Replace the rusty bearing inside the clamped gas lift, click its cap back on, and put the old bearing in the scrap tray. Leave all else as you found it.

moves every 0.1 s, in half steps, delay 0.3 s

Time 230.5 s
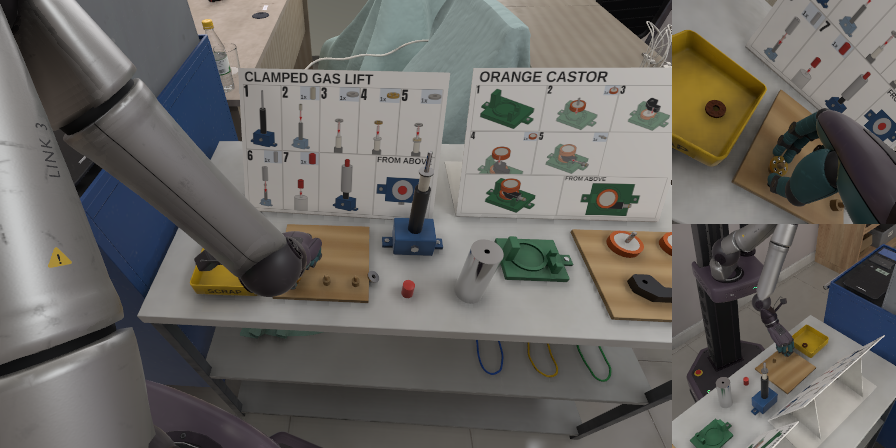C548 R477640344500600502507498600019t515529625i524563625m506563626r490540566l479539559e441510316

R502488499t500509498m500496499
R502468499r500500497
R512442502i500497499m500495498r500500497l500500498
R527416508r500500497l500500498
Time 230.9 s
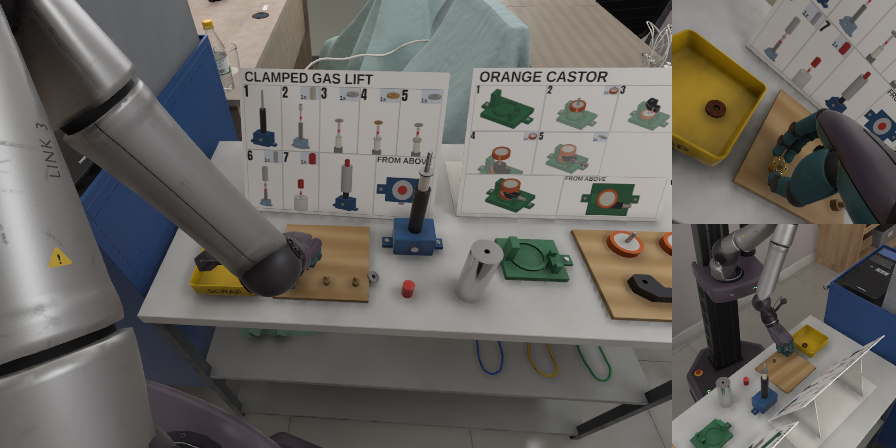C548 R477640344500600502507498600018t516530624i523563625m506563626r490540564l479539557e442509315

R547400515r500500497l500500498e567406402
R564392523l500501498e581410394
R577392528r500501498l500501498e584424395
R585396532e573442406
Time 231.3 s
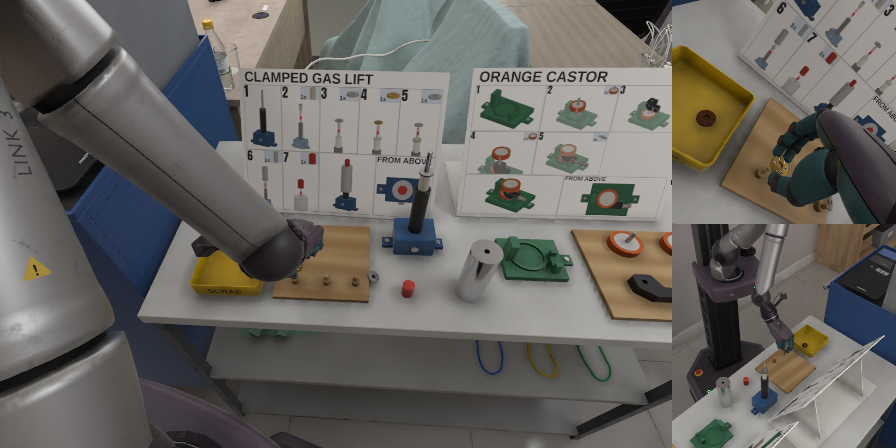C548 R480629345500600502507498600018t515530624i524562625m507563626r490540560l479540555e447498304

R592400533e556460422
R596402533r499501499l500501499e539474442
R598406532e523486467
R601410533
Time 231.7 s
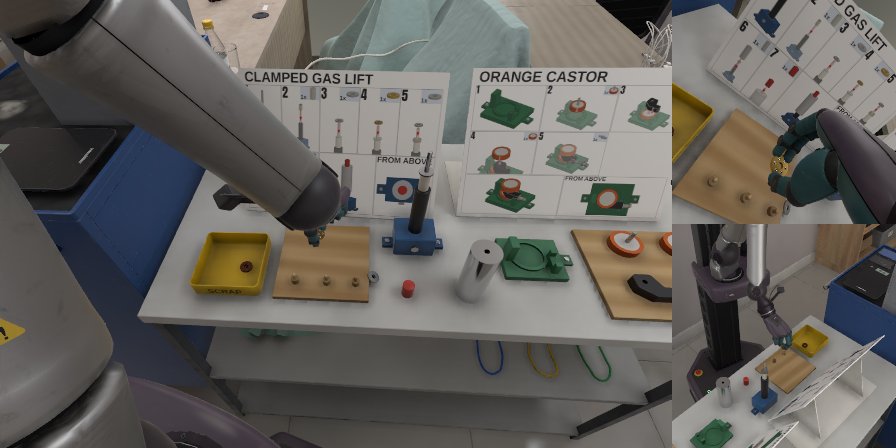C548 R491614350500600502508498600018t515530624i524562625m507563626r490540559l479541553e457488292

R601414533
R604418535
R604424536
R607432537
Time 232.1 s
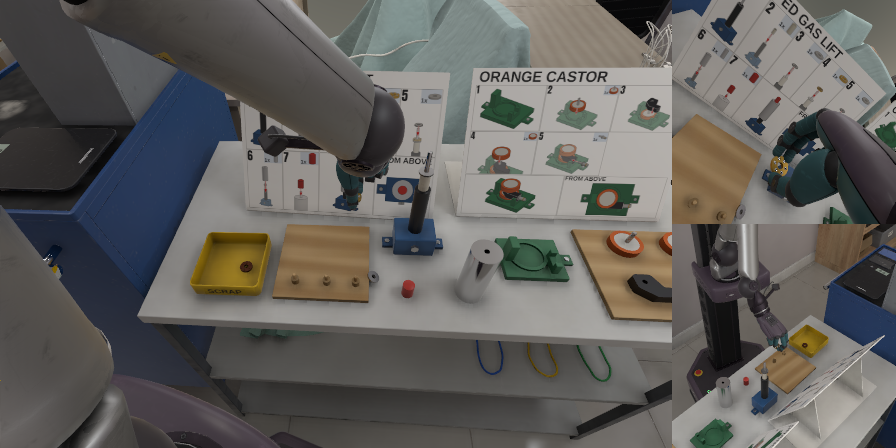C548 R507598356500600503507497600018t515530624i524562625m507563626r490541558l478542552e462485285

R600446536
R589464530
R566484522t501508498m499494498r500501499e527526543
R543502514t501509498e521522535
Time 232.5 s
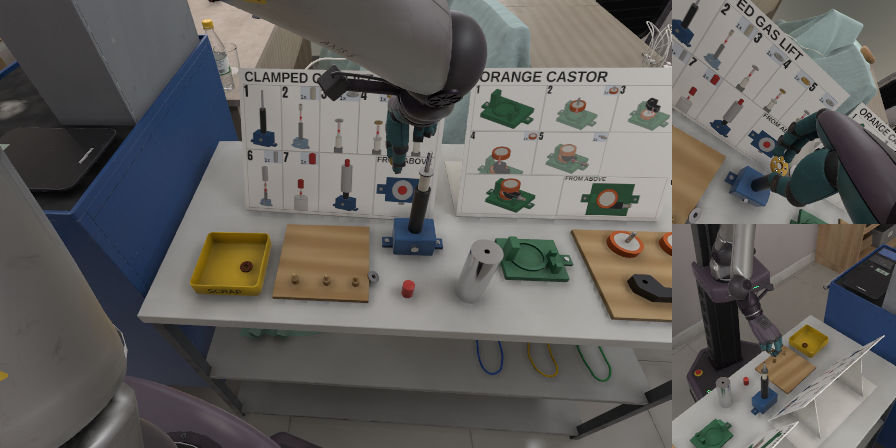C548 R526585363500600502508498600018t515530624i524562625m507563626r490541558l478542552e466488291

R522510506t501507499m499495498r500501499e512516523
hold
R504504498
hold
